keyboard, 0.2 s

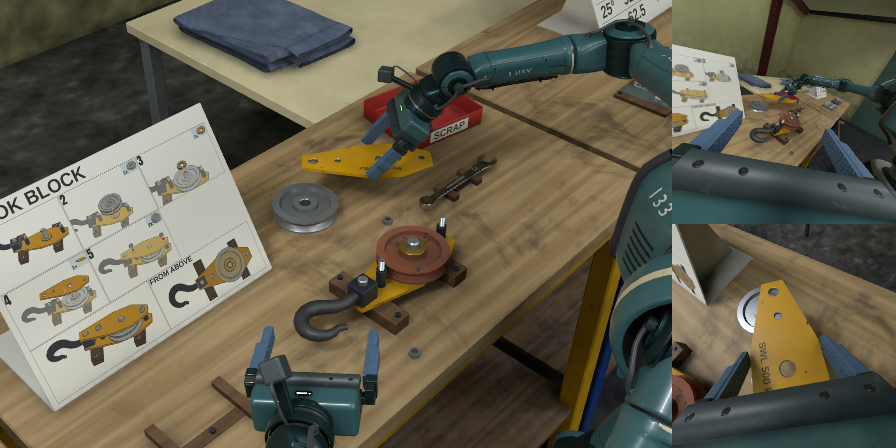R 63 899 1302, -64 77 -3, -6 -1 100, 95. L -19 735 693, 13 7 99, 99 -8 -12, 110. Base. Camera 996, 0 63 78, 100 0 0

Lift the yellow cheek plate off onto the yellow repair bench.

R> a7 f23 w31 e8 x10
